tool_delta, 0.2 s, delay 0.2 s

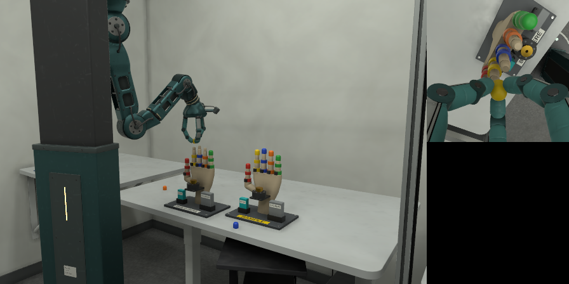R -76 184 1420, 1 100 -1, -64 0 -77, 13, tips 0 -14 152, 13 8 152, -13 8 152. Base. Camera 459, 0 14 99, 100 0 0

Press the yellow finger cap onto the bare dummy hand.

R490499514500499497487t500510495i487493493m514492492 B500500500
